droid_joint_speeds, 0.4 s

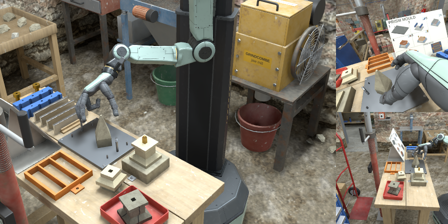R joints 53 -10 111 40 -61 8, 476 -241 109, 56 42 -71, 59 -80 0, 102, tips 20 -4 148, 31 116 150, 8 117 150, -14 48 80. Torso joints 729. Camera 1648 457 1023, -78 -28 -56, -34 94 0

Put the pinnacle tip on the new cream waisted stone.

[0.00, 0.00, -0.01, 0.01, 0.01, -0.01, 0.12, 0.000, 0.000, 0.000, 0.000, 0.000, 0.000, 0.000, 0.000, 0.000, 0.000, 0.000, 0.000, 0.000]
